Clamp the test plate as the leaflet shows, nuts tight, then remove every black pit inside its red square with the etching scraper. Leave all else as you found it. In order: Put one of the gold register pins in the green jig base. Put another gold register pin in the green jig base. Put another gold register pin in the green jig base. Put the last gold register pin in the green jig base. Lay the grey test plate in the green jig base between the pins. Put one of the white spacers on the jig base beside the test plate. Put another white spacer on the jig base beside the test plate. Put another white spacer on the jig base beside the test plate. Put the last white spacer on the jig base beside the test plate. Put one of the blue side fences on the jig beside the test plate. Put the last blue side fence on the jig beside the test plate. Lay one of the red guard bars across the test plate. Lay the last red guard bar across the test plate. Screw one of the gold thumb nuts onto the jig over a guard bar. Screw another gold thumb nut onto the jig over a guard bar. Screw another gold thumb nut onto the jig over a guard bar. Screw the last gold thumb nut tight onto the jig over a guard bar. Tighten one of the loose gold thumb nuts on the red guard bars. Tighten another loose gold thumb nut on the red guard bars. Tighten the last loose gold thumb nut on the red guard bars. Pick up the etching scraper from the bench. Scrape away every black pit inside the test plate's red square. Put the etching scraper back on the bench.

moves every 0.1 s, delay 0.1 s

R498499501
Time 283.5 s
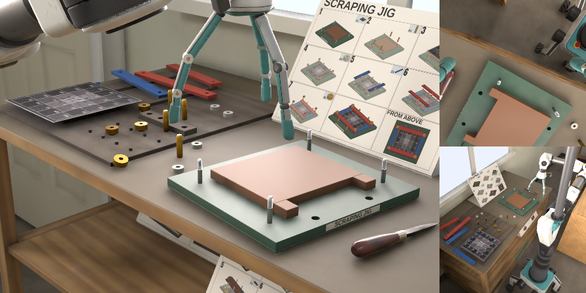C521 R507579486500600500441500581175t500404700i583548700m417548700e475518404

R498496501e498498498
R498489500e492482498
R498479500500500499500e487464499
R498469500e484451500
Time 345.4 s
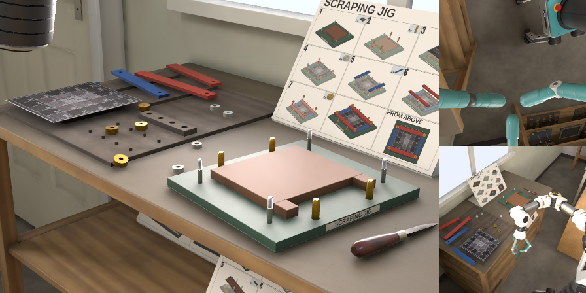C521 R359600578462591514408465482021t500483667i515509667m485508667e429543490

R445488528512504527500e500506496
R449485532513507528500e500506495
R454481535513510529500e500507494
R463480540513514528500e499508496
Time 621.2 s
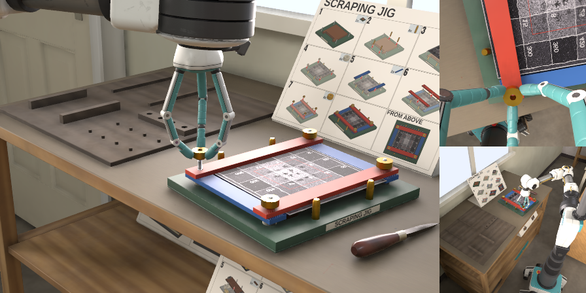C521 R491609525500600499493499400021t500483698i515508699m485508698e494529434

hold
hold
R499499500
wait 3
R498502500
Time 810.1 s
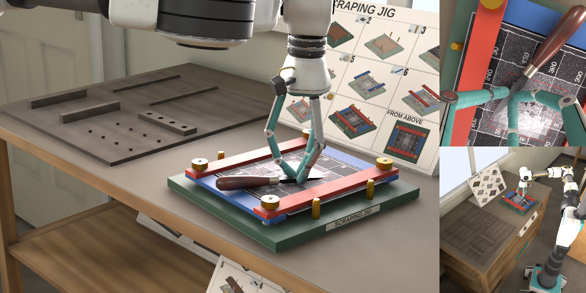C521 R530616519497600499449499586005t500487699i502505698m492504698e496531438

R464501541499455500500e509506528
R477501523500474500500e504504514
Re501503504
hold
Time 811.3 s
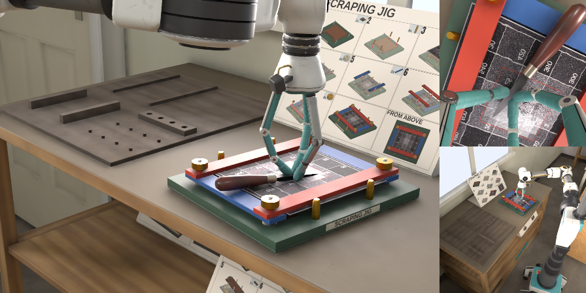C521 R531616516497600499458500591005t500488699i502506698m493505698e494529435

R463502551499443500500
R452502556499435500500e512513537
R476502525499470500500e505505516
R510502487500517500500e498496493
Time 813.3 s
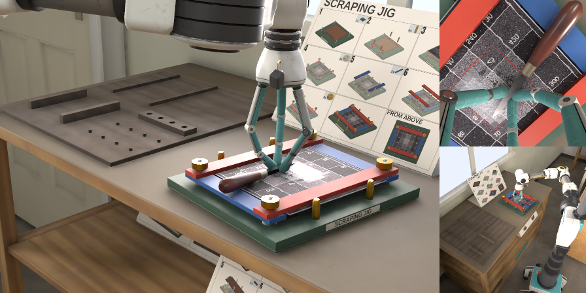C521 R520616531499600497416501555005t500487699i502504698m493504698e498532444

R535502451501555501500
R538502438501564501500
R517502470500529500500
R491502514499483500500
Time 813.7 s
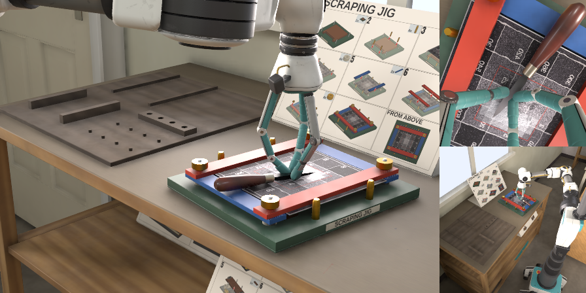C521 R530616517497600500456499590005t500488699i502506698m493505698e494529434

R464502549499446499500
R452502556499436500500
R476502525500471500500
R510502487500517500500
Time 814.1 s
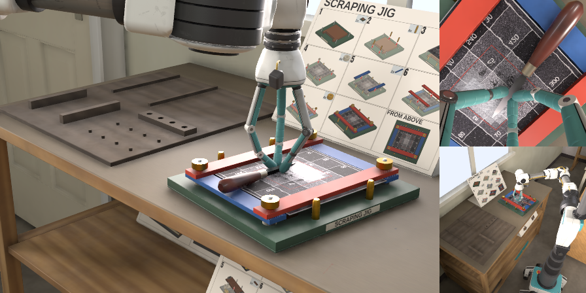C521 R520616530499600497416500555005t500487699i502504698m493504698e497533444

R536502452500555500500
R539502439500564501500
R517502470500529501500
R491502514500483500500e505501512
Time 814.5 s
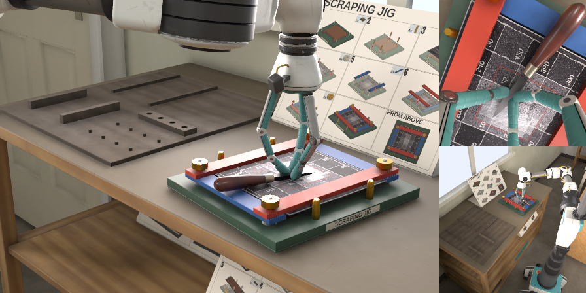C521 R531616517497600499457500590005t500488699i502506698m493505698e494530435

R464502549500445500500e512509534
R452502557499435500500e512510536
R473502529499467500500e506507519
R505502494500510500500
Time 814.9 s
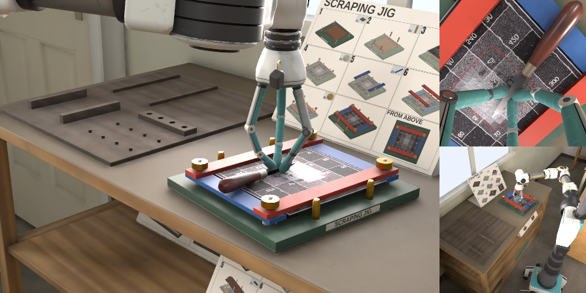C521 R520616531499600497416500554005t500487699i502504698m493504698e498532444

R531502462500545500500
R538502446501557500500
R528502454500545501500
R515502472500526500500
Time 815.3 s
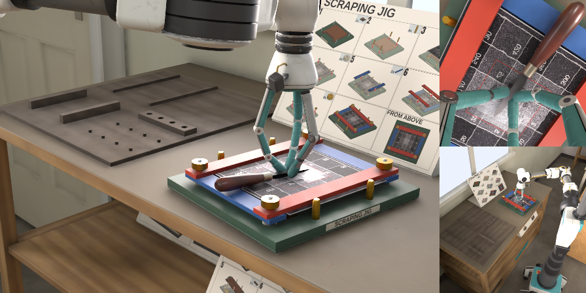C521 R530616519498600499451500587005t500488699i502506698m493505698e495530436

R505502489
hold
hold
hold
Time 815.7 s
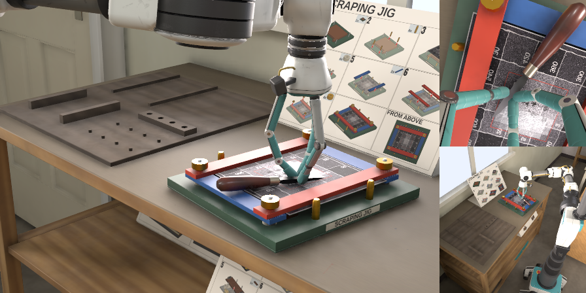C521 R531616516498600499459500591005t500488699i502506698m493505698e494529434

R487502518500481500500
R475502538499460500500
R458502553500443500500
R454502549499443500500
R480502519500478500500
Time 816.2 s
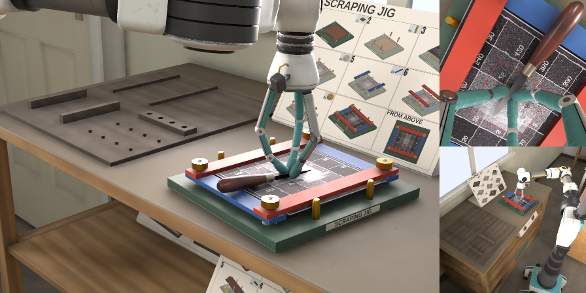C521 R524616527498600498426500568005t500487699i502504698m493504698e497533443

R514502482500521501500
R538502449500557501500
R540502437500565501500
R517502470500530500500
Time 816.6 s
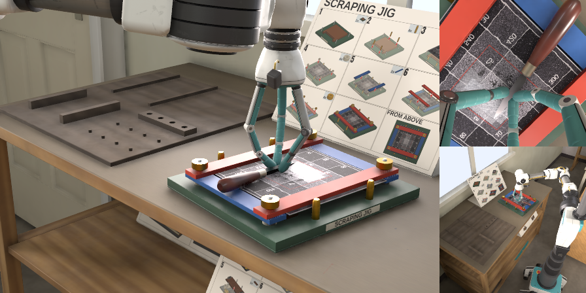C521 R527616523498600498440500580005t500488699i502506698m493505698e495531437

R490502514500483500500e505502513
R463502550500445500500
R451502557499436500500
R476502526499471500500
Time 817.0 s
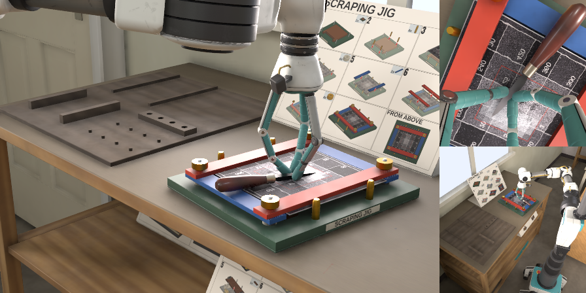C521 R525616526498600498430500571005t500487699i502505698m493504698e497532442

R511502487500517500500
R536502450501555500500
R539502437501564500500
R517502469500529500500
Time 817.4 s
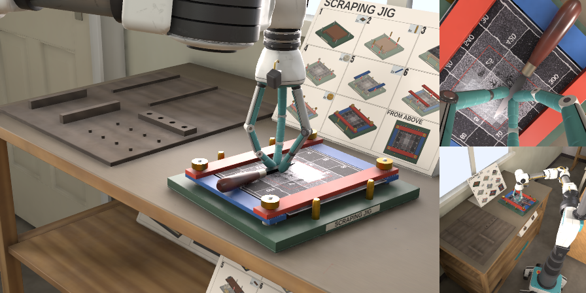C521 R527616523498600498440500580005t500488699i502506698m493505698e495530437

R491502514500483500500
R463503550499445500500
R451502557499436500500e512514537
R475502526499471500500e506505518
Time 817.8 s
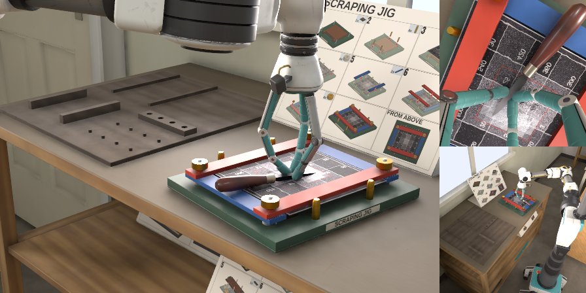C521 R525616525498600498430500571005t500487699i502505698m493504698e497532442

R510502487500517501500
R536502451500555501500
R539502437501564501500
R517502469500529500500
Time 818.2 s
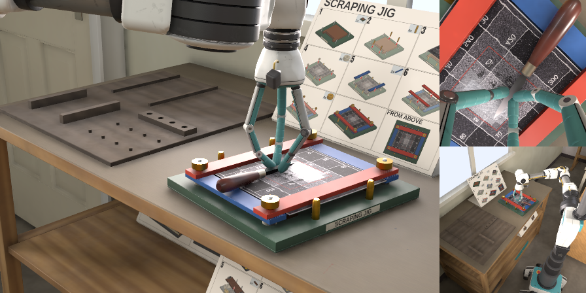C521 R527616523497600498440500580005t500488699i502506698m493505698e495530437

R491502514500483500500
R464503550499445500500
R452502558499436500500
R475502526500471500500
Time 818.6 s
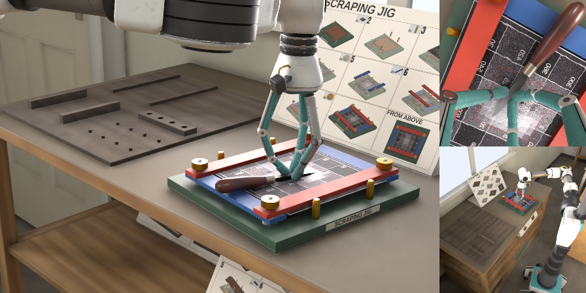C521 R525616525498600498430500571004t500487699i503504698m493504698e497532442

R511502488500517500500
R537502451501555500500
R540502437500564500500
R517502469500529500500
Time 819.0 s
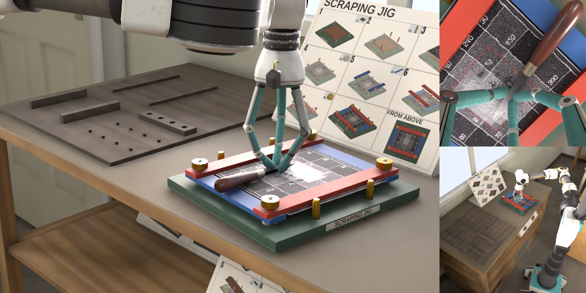C521 R527616523498600498440500580005t500488699i502506698m492505698e495531437

R490502514500483500500e505502513
R463502550500445500500
R451502557499436500500
R475502526499471500500
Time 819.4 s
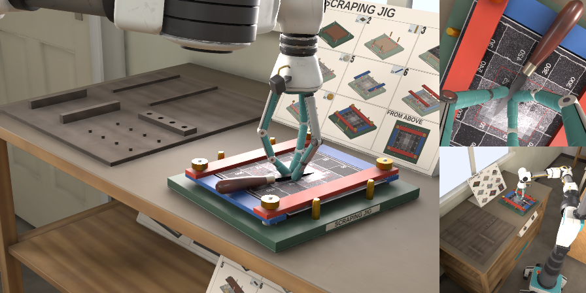C521 R525616525498600498430500571005t500487699i502505698m493504698e497532442

R511502487500517500500
R537502451500555500500
R540502436501565501500
R520502466500533501500
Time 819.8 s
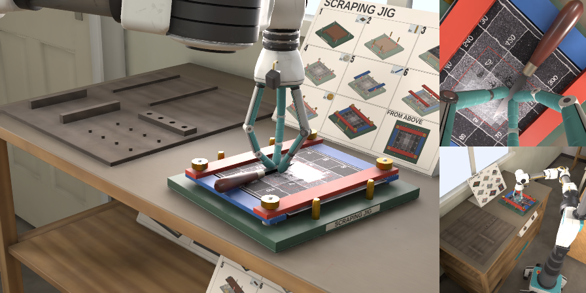C521 R527616523498600498440500580005t500488699i502506698m492505698e495530437

R496502507500491500500
R472502543499456500500
R459502555499443500500e512512535
R464502541499455500500
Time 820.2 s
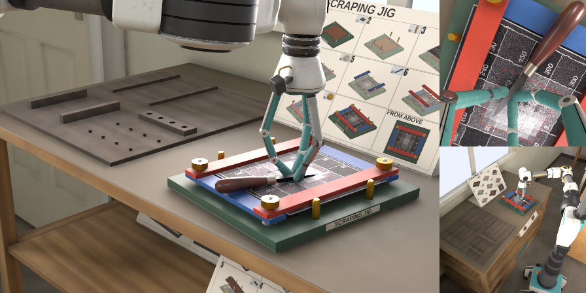C521 R527616523498600498436500577005t500487699i502505698m493504698e497532441

R477502523500473500500
hold
hold
hold
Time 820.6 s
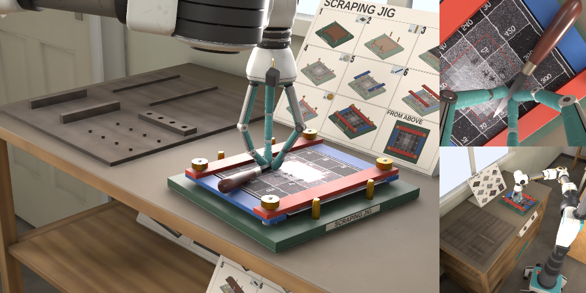C521 R520616531499600497415501553005t500487699i502505698m493504698e498533445

hold
R514502483500520500500
R530502466500540500500
R539503445500558500500
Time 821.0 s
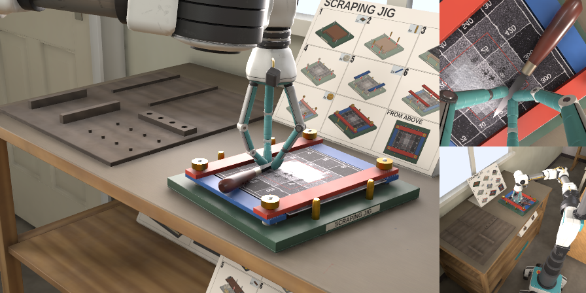C521 R521616530499600497420500560005t500488699i502505698m493505698e497532442

R534503442501557501500
R512502475500522500500
R487502519500479500500
R461503552499443500500
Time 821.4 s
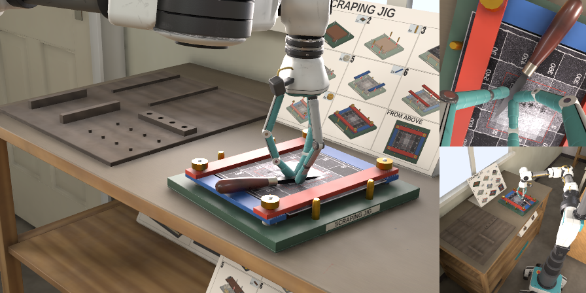C521 R531616516497600499456499590005t500488699i502505698m492505698e495530435

R450503558499435500500
R475502526499470500500
R511502487500517500500
R537502450500555500500
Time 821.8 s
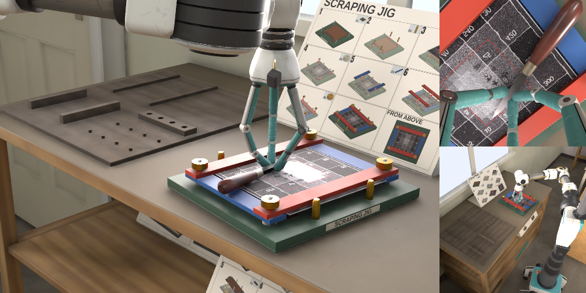C521 R520616530499600497417501556005t500487699i502505698m493505698e497533443

R540502437501564501500
R517502469500529501500
R490502514500483500500e505502512
R463503551499445500500
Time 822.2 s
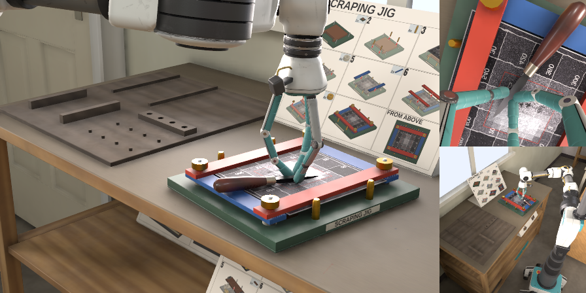C521 R530616516497600499455499589005t500488699i502506698m492505698e495530436

R451502558499436499500
R475502526499471500500
R511502487500517500500
R537502450501555501500
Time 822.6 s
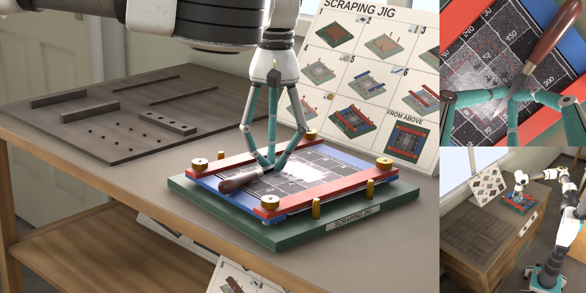C521 R520616530499600497417501556005t500487699i502505698m493504698e497532443

R540502437501564501500
R517502469500529500500
R490502514500483500500
R463503551499445500500
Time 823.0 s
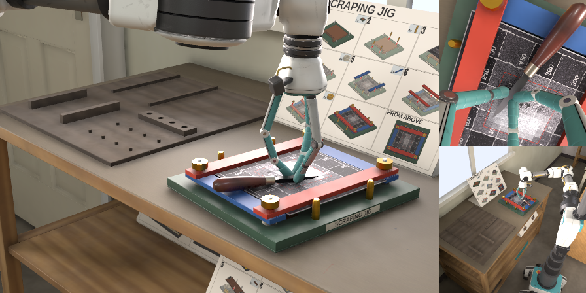C521 R530616516497600499455500589005t500488699i502506698m492505698e495530436

R451502558499436500500
R475502526499471500500
R511502486500517500500
R537502450501555500500
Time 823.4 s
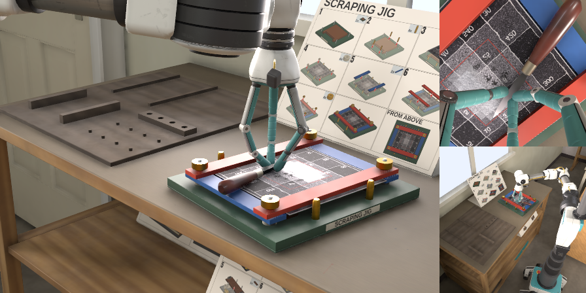C521 R520616530499600497417501556005t500487699i502505698m493505698e497533443

R540502436501564500500
R517502469500529501500
R490502515500483500500e505503513
R463503551499445500500e513510536
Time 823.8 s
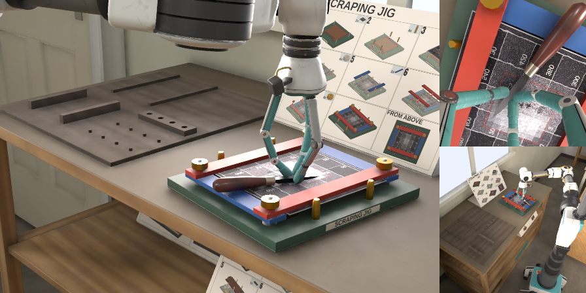C521 R530616516497600499455500589005t500488699i502505698m492505698e495530435

R451502558499436500500e513511539
R475502526499471500500e506505518
R511502487500517500500
R537502450501555500500
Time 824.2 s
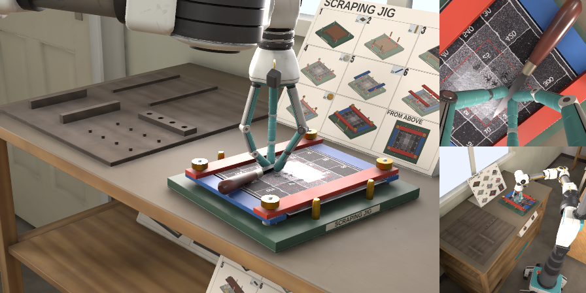C521 R520616530499600497417501556005t500487699i502505698m493505698e497532443

R540502436501565501500
R517502469500529501500
R490502514500483500500
R462502551499445500500
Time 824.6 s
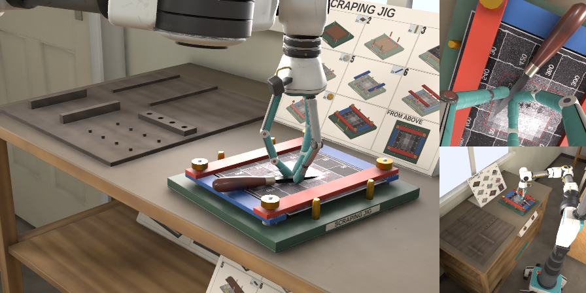C521 R530616516497600499455499589005t500488699i502505698m492505698e495530435

R450502558499435499500
R472502530499467500500
R506502494500509500500
R533502461501545501500
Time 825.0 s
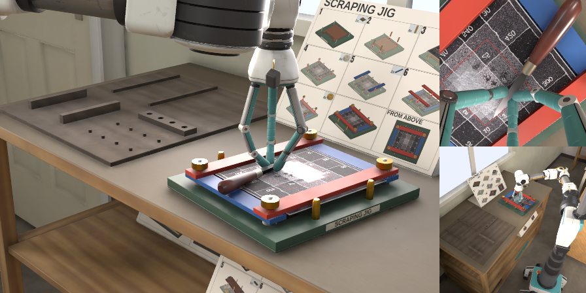C521 R520616530499600497416501554005t500487699i502505698m493504698e497533443

R540502445501557501500
R529502453500545501500
R515502471500526500500
hold
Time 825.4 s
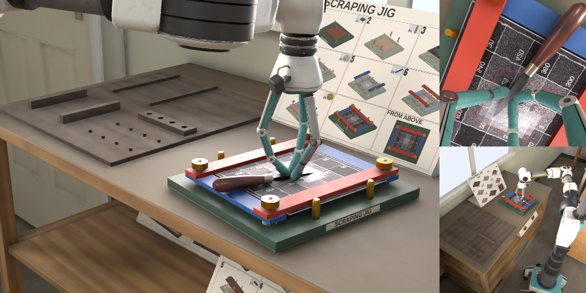C521 R530616517497600499454499589005t500488699i502506698m492505698e494529434

hold
R499502498499501500500
hold
R499502498
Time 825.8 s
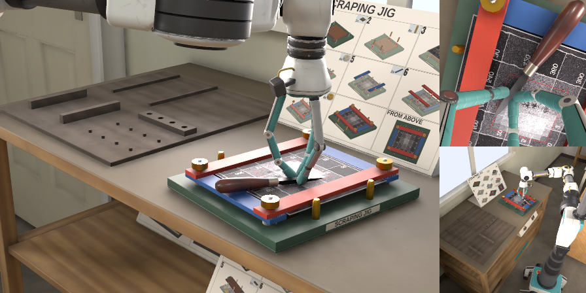C521 R531616516497600499459499591005t500488699i502506698m493505698e494529434

hold
R492502509500490500500
R481502529499472500500
R465502546499453500500e512511533
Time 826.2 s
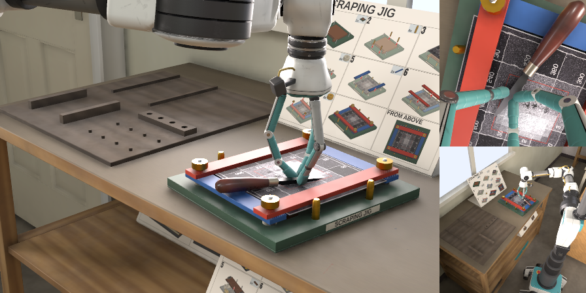C521 R531616516497600499455500589005t500487699i502505698m492504698e495530435

R451503554499440500500
R464502535500459500500
R498502500500500500500
R529502463501542500500
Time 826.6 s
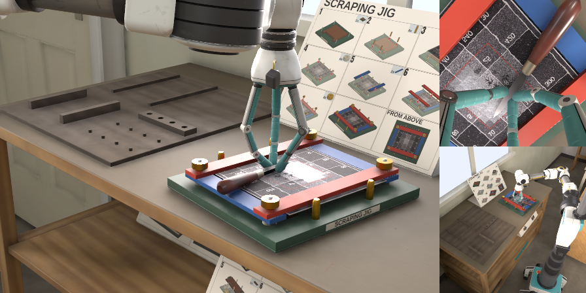C521 R519616530499600497417501555005t500487699i502504698m493504698e497533444

R543503437501567501500
R530502449500550501500
R504502492500506500500
R475502536499462500500
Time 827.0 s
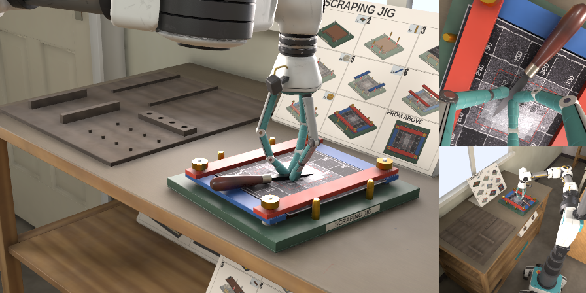C521 R530616516497600499458499591005t500488699i502506698m492505698e494529434

R452502560499434500500
R460502544499450500500
R494502507500494500500
R527502466500539500500
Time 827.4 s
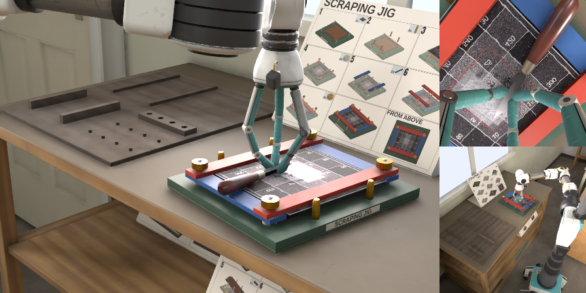C521 R520616530499600497418501557005t500487699i502504698m493504698e497533443

R542502438501566500500
R530502449500550501500
R504502492500506500500
R475502536500461500500e510507526
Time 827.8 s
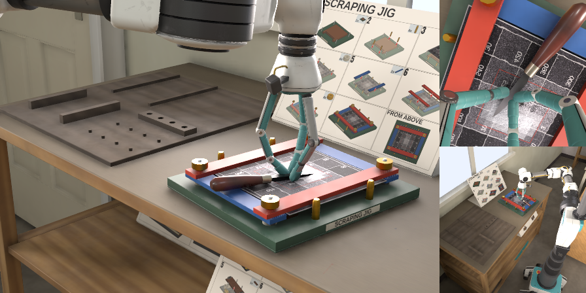C521 R530616516497600499459500591005t500488699i502506698m492505698e494530434

R452502560499434500500e514512540
R460502544499450500500e510508530
R494502507500494500500
R527502466500538500500
